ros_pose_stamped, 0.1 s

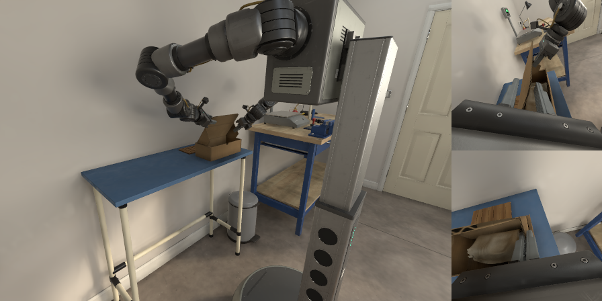R 578 -258 136, 76 -2 -65, -3 -100 0, 2. L 571 -37 229, 17 -94 -28, -82 3 -57, 32. Base. Camera -235 777 431, 62 -72 -31, -75 -66 3
right_pose: {position: {x: 0.5781, y: -0.2582, z: 0.1363}, orientation: {x: 0.909, y: -0.012, z: 0.416, w: 0.004}}
right_gripper: {position: 0.0020}
left_pose: {position: {x: 0.5713, y: -0.0372, z: 0.2285}, orientation: {x: 0.421, y: -0.681, z: 0.557, w: 0.221}}
left_gripper: {position: 0.0320}
base: {forward: 0.0000, left: 0.0000, turn_left: 0.000}

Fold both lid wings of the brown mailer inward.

right_pose: {position: {x: 0.5783, y: -0.2584, z: 0.1360}, orientation: {x: 0.909, y: -0.012, z: 0.416, w: 0.004}}
right_gripper: {position: 0.0420}
left_pose: {position: {x: 0.5713, y: -0.0373, z: 0.2283}, orientation: {x: 0.421, y: -0.681, z: 0.557, w: 0.221}}
left_gripper: {position: 0.0000}
base: {forward: 0.0001, left: 0.0000, turn_left: 0.000}
